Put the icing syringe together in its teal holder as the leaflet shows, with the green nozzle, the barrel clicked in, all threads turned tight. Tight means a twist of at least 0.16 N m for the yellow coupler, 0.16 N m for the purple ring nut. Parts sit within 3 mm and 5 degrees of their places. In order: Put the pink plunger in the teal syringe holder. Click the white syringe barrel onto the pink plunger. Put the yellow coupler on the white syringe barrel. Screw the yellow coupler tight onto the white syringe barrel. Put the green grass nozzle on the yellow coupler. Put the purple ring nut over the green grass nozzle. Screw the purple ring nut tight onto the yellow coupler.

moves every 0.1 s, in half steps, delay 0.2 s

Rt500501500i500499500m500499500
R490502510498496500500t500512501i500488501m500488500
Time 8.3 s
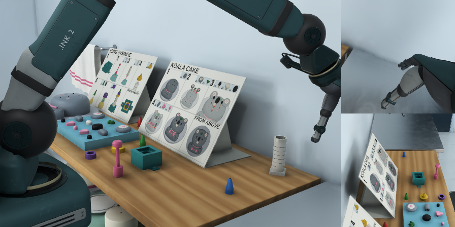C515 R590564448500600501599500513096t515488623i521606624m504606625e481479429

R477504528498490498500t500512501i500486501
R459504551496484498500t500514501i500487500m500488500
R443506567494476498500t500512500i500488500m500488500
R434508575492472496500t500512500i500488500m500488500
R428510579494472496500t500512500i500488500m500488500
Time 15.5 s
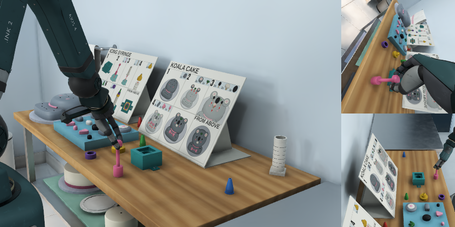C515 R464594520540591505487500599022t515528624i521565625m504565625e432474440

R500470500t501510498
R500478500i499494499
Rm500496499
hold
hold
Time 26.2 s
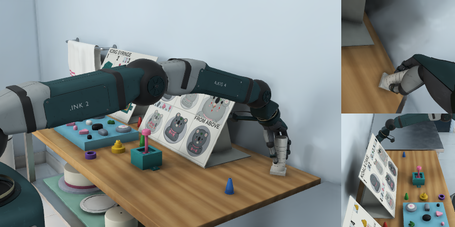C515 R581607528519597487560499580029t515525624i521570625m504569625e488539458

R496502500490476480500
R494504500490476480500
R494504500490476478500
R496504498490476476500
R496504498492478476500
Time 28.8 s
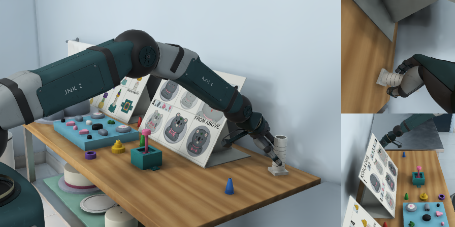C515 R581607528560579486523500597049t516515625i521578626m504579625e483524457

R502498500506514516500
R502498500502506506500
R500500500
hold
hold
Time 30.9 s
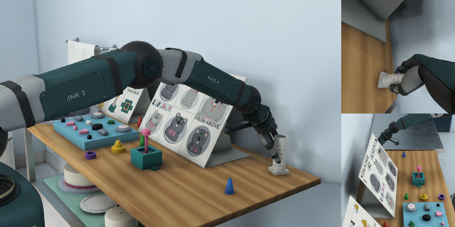C515 R581606529544588484535500594029t515525624i521568625m504569625e485529458

R500480500
hold
hold
hold
R486486488
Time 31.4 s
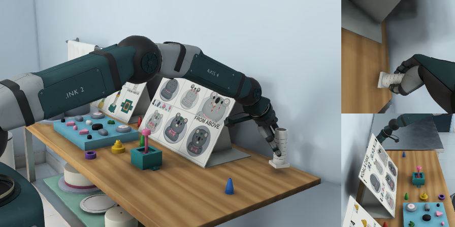C515 R581602529544588484535500594029t515525624i521568625m504569625e484527458

R469470475
R451454469500498500500
R435450469500496500500
R424450480500494500500
R416452490500494500500
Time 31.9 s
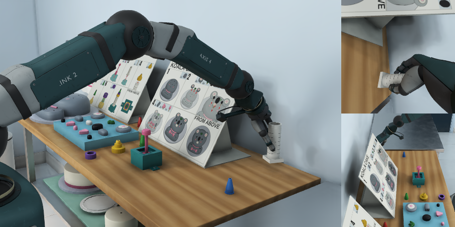C515 R573595524545588484534499594029t515525624i521568625m504569625e480514455

R412456498500492502500
R408462504500490502500
R408466510500490502500
R408468516500488502500
R408472520500486500500
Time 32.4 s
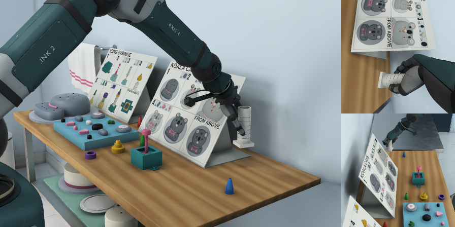C515 R550583523547588488527498596029t515525624i521568625m504569625e466493449

R404476522500486500500
R404478522500486502500
R404480524500486502500
R405484526500484500500
R405486526500484500500
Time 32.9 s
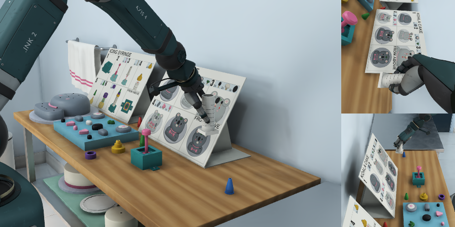C515 R525576528548588495515498599029t515525624i521568625m504569625e452482445

R403490526500484500500
R403494528502482500500
R405498530502482500500
R407504530500482502500
R417510528500484502500
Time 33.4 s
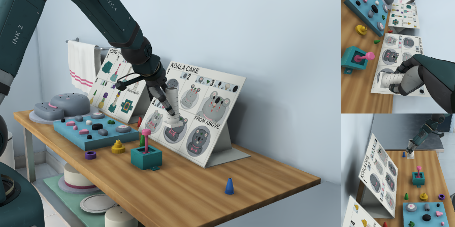C515 R502573534549587503500497600029t515525624i521568625m504569625e441477442

R432516523500488502500
R456518517500492500500
R478520508500496500500
R492514504
hold
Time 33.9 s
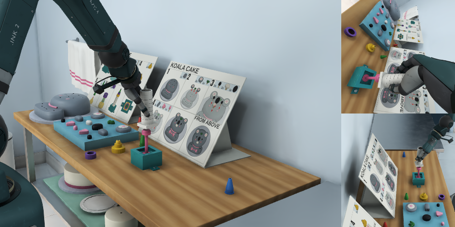C515 R483577541548587509487497599029t515525624i521568625m504569625e436476443

hold
R498498500
R498498500500500500500
hold
R500504500
R500510500498502502500
R500518500
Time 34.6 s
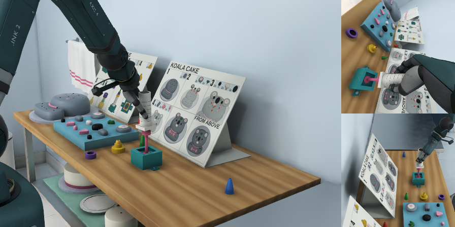C515 R482578541547588509487496599029t515525624i521568625m504569625e436477444

R500526500
R500538500
R500550500
R500554500
R500548500
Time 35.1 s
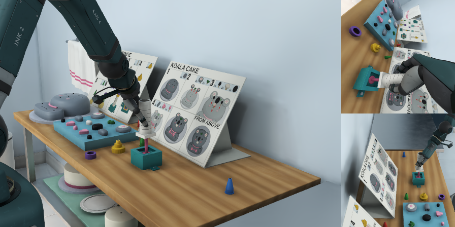C515 R482585541546588508488497599029t515525624i521568625m504569625e438479448

R500532500
R500514500
hold
hold
R502502500502506506500
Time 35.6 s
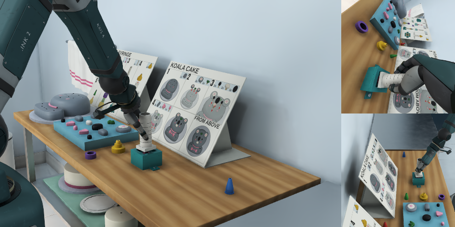C515 R483594541547588508488497599029t515525624i521568625m504569625e440483453

R502504500502512512500
R502504500502510510500
R502504500
R504504500500500500500
R504502500
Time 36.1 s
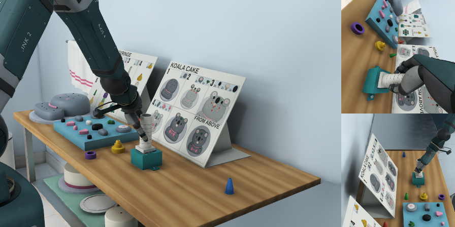C515 R483595541542591507494495600029t515525624i521568625m504569625e441483454

R506500498500500500500
R506500498
R504502500
R500502500500500500500
R498502498500498498500
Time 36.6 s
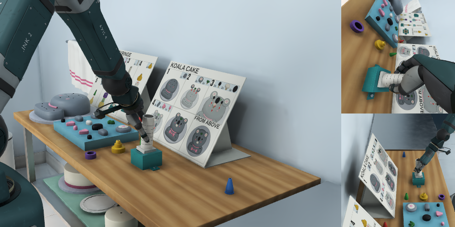C515 R484596541542591507495495600029t515525624i521568625m504569625e441484454

R496504498500494496500
R492506500498492492500
R492506500498490490500
R494504500498492494500
hold
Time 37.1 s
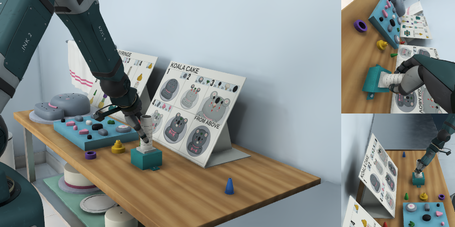C515 R483596541545589508490496599029t515525624i521568625m504568625e441484454

R498504500
R498504500500500500500
hold
Rt501520495i499487497m501493497
R498508500t502529490i499480493m501489495
R498512500t502532489i499478493
R498516500t502532488m500489495
R498518500m500489496
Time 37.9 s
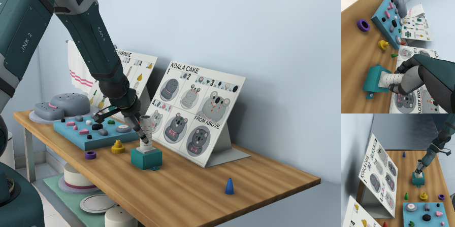C515 R483597541547588509488497599028t516525624i520568625m504568625e441484455

R498522500
R498522500
R498522500
R498522500t503533488m501490497
R498522500
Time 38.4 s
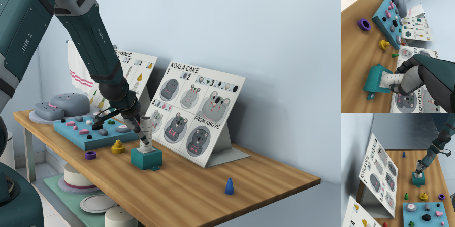C515 R483598541547588509488496599027t515525624i520568625m503568625e441485456

R498516500
R498508500
R498502500
R498496500
R498492500
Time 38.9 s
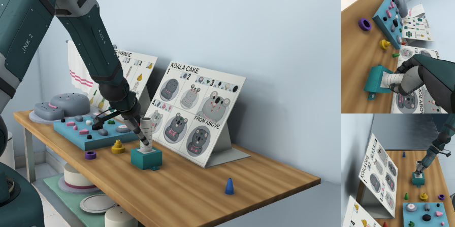C515 R483598541547588509488496599028t515526624i520568626m504569625e441485456

R498492500
Rt503531489i500477492m501488495
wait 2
Rt501516496i499488497m500494498
R498490500t499500500i499500500m499500500
R498470498t500498500i499502500m500502500
R498448498t499497500i500504500m500504500
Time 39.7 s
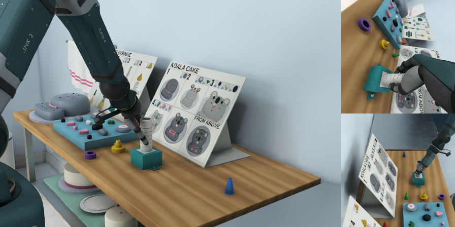C515 R483598541547588508488497599028t516526624i521569626m504569626e441484455

R498430498t499491499i500510499m500510499
R498426500t499498500i500502500m500502500
R492436498t499490500i500509500m500510500
R484454498500500502500m500506500
R472482509500504510500
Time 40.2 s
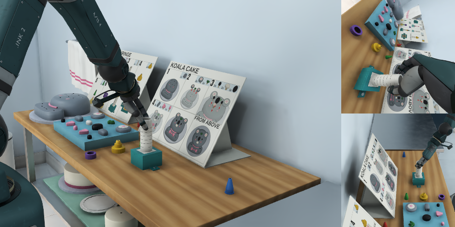C515 R482584541547588509487497599043t516518624i520576626m504576625e438479448

R460506523500508518500
R457524537500514524500i501500500
R459536547501518528500
R461542553501520528500
R463546555501520528500
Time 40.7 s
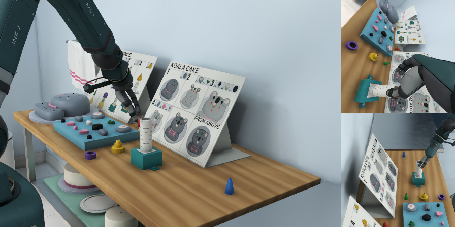C515 R474580546536593507494495600056t515511624i521582626m504582625e435478448

R465548555501522526500
R467548555501522526500
R469548555500522524500
R473544551500520522500
R479534542500516516500
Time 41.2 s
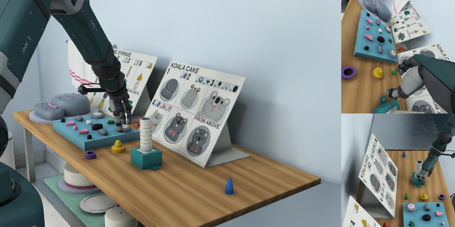C515 R464593560512599502515496599057t515511624i521582626m504582625e436489462

R487522530500510512500
R494510514500506506500
R498502504
hold
hold
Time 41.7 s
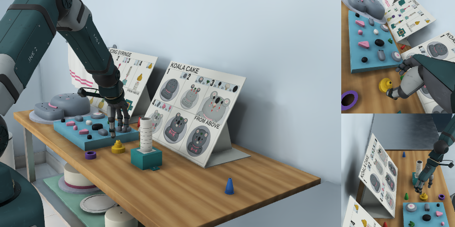C515 R459601570498600500528500596057t515511624i521582626m504582625e437497471

R500516500500496498500
R500534498500494496500
R500548500
R500552500
R500546498
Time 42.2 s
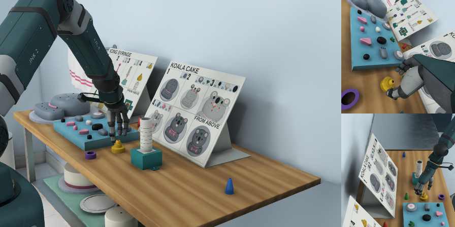C515 R459605570500600500526500597057t515511624i521582626m504582625e437499472

R500530500
R500514500
hold
hold
Rt500505500i500496500m500495500
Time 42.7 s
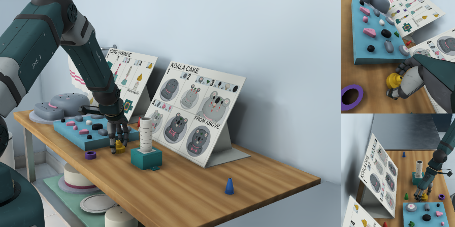C515 R459615570500600500526500597057t515511624i521582626m504582625e438504476

hold
Rt500505500i500495500m500495500
Rt500504500i500494500m500495500
Rt500504500i500494500m500495500
Rt500504500i500494500m500495500
Rt500499500i500493500m500495500
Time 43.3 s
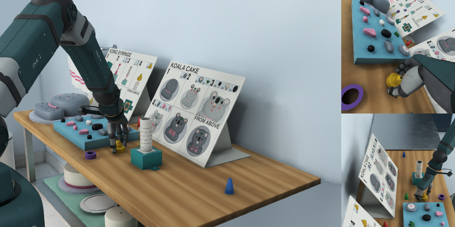C515 R459615570500600500526500597045t515516624i521576626m504576625e438504476

Rt500502499i500497499m500499499
Rt501508499i499496499m500499499
Rt501515498i499494498m500499499
Rt501515498i499492498m500497499
R500494500t501514498i500490498m500495499
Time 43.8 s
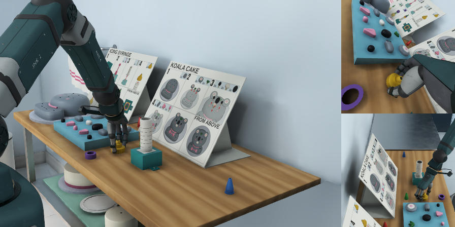C515 R459615570500600500526500597040t515517624i521572626m504572625e438504476

R500486500
R500476500
R500470498
R500478500
hold
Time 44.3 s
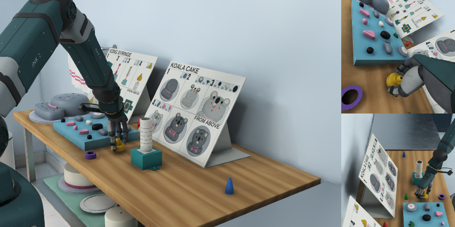C515 R459612570500600500526500597038t515518624i521571625m504572625e438503475

hold
hold
R508480492
R516458484500502500500
R524436476500504500500
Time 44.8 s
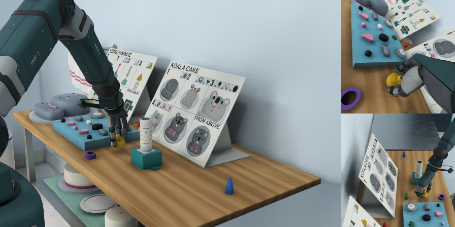C515 R459609570500600500526500597038t515518624i522571625m504572625e437501474

R531424469498506500500
R535418465498508500500
R539418461498508500500
R541424455498508500500
R545428451498508500500
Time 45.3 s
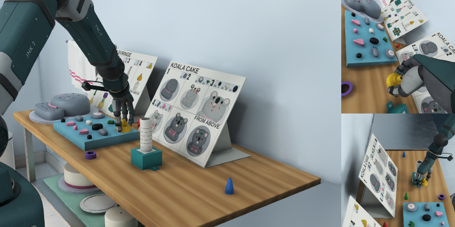C515 R465592563500600500530500595038t515518624i522571625m504572625e438491464

R551438447498510500500
R553448443498512500500
R549474445498512500500
R543498453498510500500
R529514471
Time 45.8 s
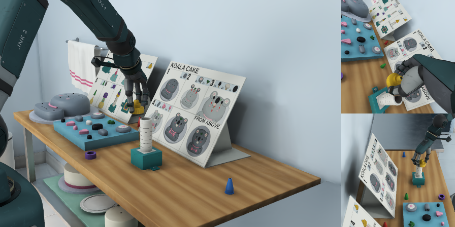C515 R477574549501600499539501592038t515518624i522571625m504572625e438480450

R516520486500502500500
hold
R504504498500500500500
R502500500
hold
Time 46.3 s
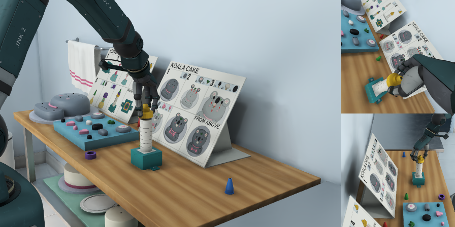C515 R483577542501600499543501590038t515518624i522571625m504572625e440479447

hold
R500506500
R502512500
R502514500
R500512500
hold
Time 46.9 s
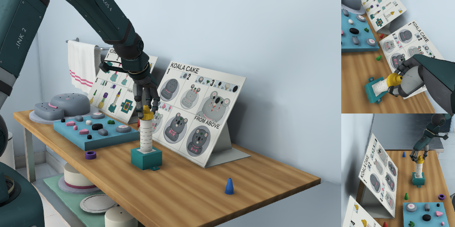C515 R484578542501600498543501590038t515518624i522571625m504572625e440480448

hold
hold
R502506498506516510500
R504506496512532518500
R504506496514536520500t502512498i499492498m501497499
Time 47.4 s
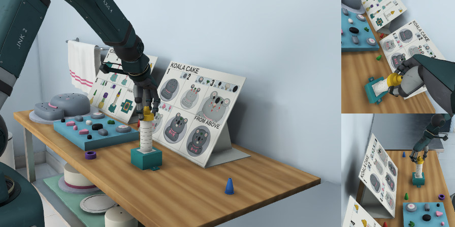C515 R484579542501600499543501590038t515518624i522571625m504572625e440480448

R504506496516536520500t503512498
R506502496518536520500
R506500494518536520500i499493499m500498500
R504502494520534520500
R504502494524534520500
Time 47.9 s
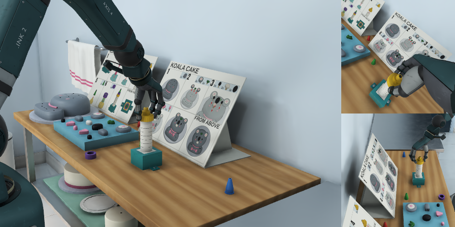C515 R484580542485598515569500572038t514518624i521571625m504571625e441479447

R504502492526532517500
R502502494524528516500t501509499i500494499m500498500
R502500496516518510500t500503500i500498500m500499500
R500498500502502502500t500499500i500501500m500501500
R498496506474472485500t500497500i500503500m500503500
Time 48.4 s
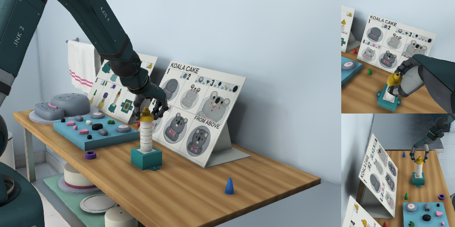C515 R485580542477588542588500548039t515518624i521572626m504572625e440478445

R496494512449442471500t500495500i500505500m500505500
R494494516441426467500t500491500i500511500m500511500
R494496514443418469500t500494500i500509500m500509500
R492498512449416471500t500498500i500505499m500505500
R490500510453412475500
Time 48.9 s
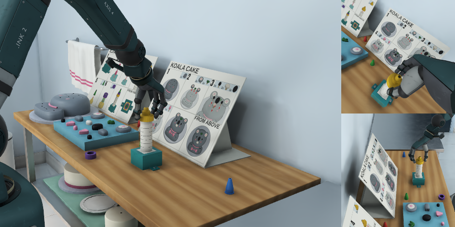C515 R484579542484598508567505574051t515512625i521578626m504578625e441480448

R488500508458408477500
R488502506462408481500
R486502502464406483500
R488502498468404487500
R490502494472402489500
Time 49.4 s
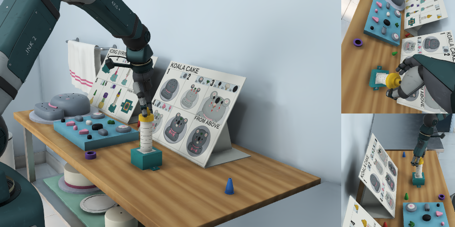C515 R483579543520592467496535594058t515510625i521583625m504583625e443488459

R490502492474400491500
R494502490476400492500
R496502488480400494500
R498500488482400496500
R500498486486400498500t500501500i500499500
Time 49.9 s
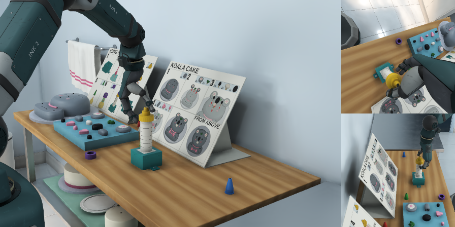C515 R482579542557580482432559544058t515510625i521583625m504583625e442492464

R504500486488398498500t501505500i500497500m500498500
R508500486490398500500t500504500i500496500m500496500
R510498488494398500500t500504500m500499500
R510498490496404500500t500504500i500496500m500496500
R508498494498440500500t500504500i500495500m500495500
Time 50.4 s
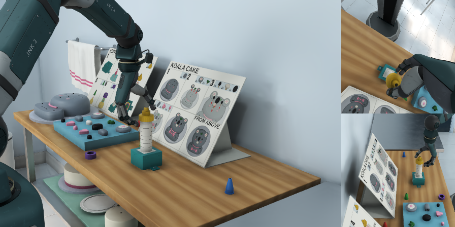C515 R482579540554579529429561464053t515513625i521581625m504581625e441489462

R504500498500480500500t500504500i500495500
Rt500504500i500496500m500495500
R498500500500500500500t500504500i500496500m500495500
Rt500499500i500501500m500495500
Ri500501500m500495500
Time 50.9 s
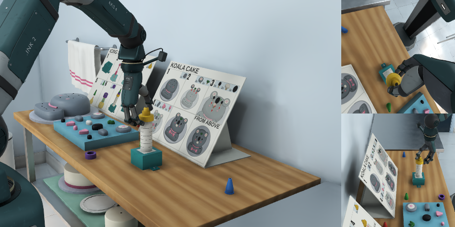C515 R483579540536580549453560436043t515518625i521575625m504576625e442487459

Rt500505499i500498500m500500499
Rt500510498i500495499m500499499
Rt500512498i500494499
R500500500500508500500t500508499i500496500
R494502504500546500500m500497500
R490504510500588500500i499495499
R490504514500608500500t502508499m500497499
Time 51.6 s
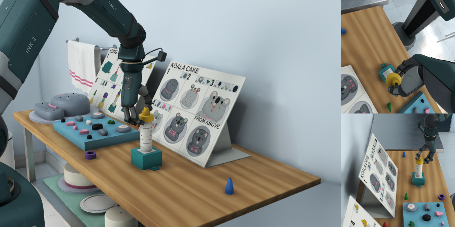C515 R483579540537580548451560437039t515519624i522574625m504573625e442488459

R494502516500610500500t502510499
R498502518500612500500t502511498i500495499
R500502518500612500500
R504502518500612500500t502511498
R508502516500612500500
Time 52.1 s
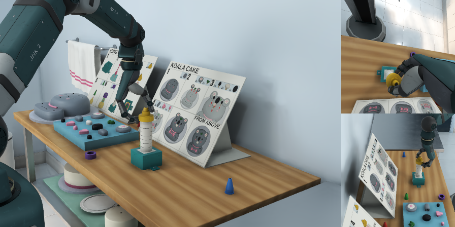C515 R482579542560580492421560510039t515519624i521573625m504572625e443494466

R510502514502612500500
R514502512502612500500
R516502508500612500500
R518502506500612500500
R518502502502612500500
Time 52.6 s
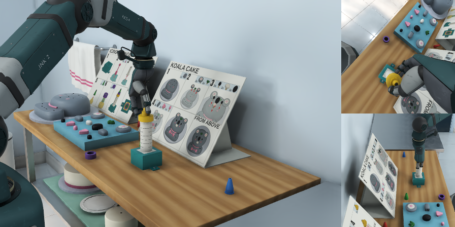C515 R483579544529580447462560570038t514519624i521573625m504573625e448504472

R518502498502612500500
R516502494500610500500
R516502490500612500500
R514502488500610500500
R510502486500612500500
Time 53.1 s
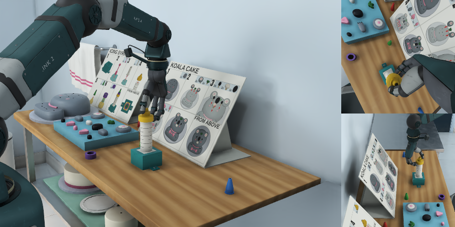C515 R485579544463580452548560563038t514519624i521573625m504573625e452505471

R506502484500612500500
R504502482500610500500
R500502482500612500500
R496502484500612500500
R492502484500612500500
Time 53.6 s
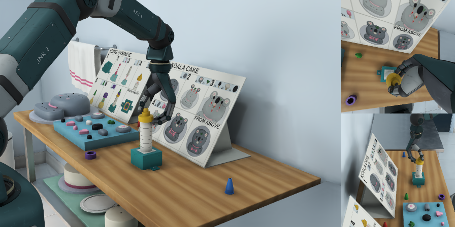C515 R486580542440580508579560490038t515519624i522573625m504573625e452496464

R490502486500610500500
R488502490498610502500
R486502492498612502500
R484502496500612500500
R484502498500604500500t503511498
